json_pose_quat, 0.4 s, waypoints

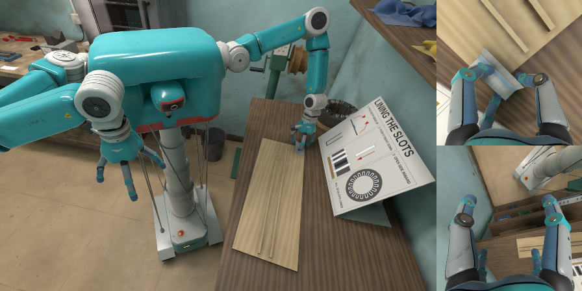R 401 -125 1185, 0 0 -100, 0 100 0, 126, tips 0 -73 123, 72 0 123, 0 72 123, -72 0 123. L 214 569 914, 14 -10 -98, -58 -82 0, 30, tips 0 22 123, 40 0 122, 0 -21 124, -101 0 104. Base. Camera 767 -35 1605, -66 24 -71, 31 95 3
{"right": {"position": [0.401, -0.125, 1.185], "rotation": [0.001, 0.000, -1.000, 0.001], "gripper": 0.126, "thumb": [0.000, -0.073, 0.123], "index": [0.072, 0.000, 0.123], "middle": [0.000, 0.072, 0.123], "ring": [-0.072, 0.000, 0.123]}, "left": {"position": [0.214, 0.569, 0.914], "rotation": [0.027, 0.950, -0.300, 0.085], "gripper": 0.030, "thumb": [0.000, 0.022, 0.123], "index": [0.040, 0.000, 0.122], "middle": [0.000, -0.021, 0.124], "ring": [-0.101, 0.000, 0.104]}, "base": [0.000, 0.000, 0.000]}

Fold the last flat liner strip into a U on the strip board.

{"right": {"position": [0.401, -0.124, 1.185], "rotation": [0.001, 0.000, -1.000, 0.000]}, "left": {"position": [0.213, 0.569, 0.911], "rotation": [0.026, 0.951, -0.301, 0.069], "gripper": 0.027, "index": [0.041, 0.000, 0.123], "middle": [0.000, -0.019, 0.123]}, "base": [0.000, 0.000, 0.001]}
